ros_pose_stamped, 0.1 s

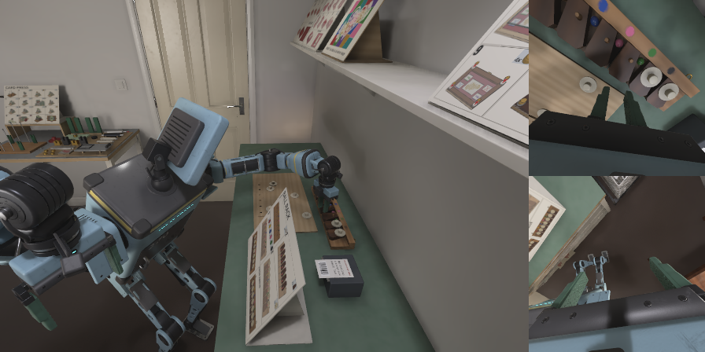R 376 -381 385, 0 0 -100, 0 -100 0, 110. L 588 439 96, -1 1 -100, 81 -59 -2, 26. Base. Camera 794 -489 793, -41 76 -51, 88 47 0
right_pose: {position: {x: 0.3759, y: -0.3806, z: 0.3850}, orientation: {x: 1.000, y: 0.000, z: 0.000, w: 0.000}}
right_gripper: {position: 0.1100}
left_pose: {position: {x: 0.5879, y: 0.4387, z: 0.0964}, orientation: {x: -0.891, y: -0.454, z: 0.001, w: 0.008}}
left_gripper: {position: 0.0265}
base: {forward: 0.0000, left: 0.0000, turn_left: 0.000}

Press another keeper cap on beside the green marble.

right_pose: {position: {x: 0.3758, y: -0.3808, z: 0.3850}, orientation: {x: 1.000, y: 0.000, z: 0.000, w: 0.001}}
left_pose: {position: {x: 0.5393, y: 0.4473, z: 0.0794}, orientation: {x: -0.891, y: -0.454, z: 0.008, w: 0.008}}
left_gripper: {position: 0.0405}
base: {forward: -0.0001, left: -0.0001, turn_left: 0.000}
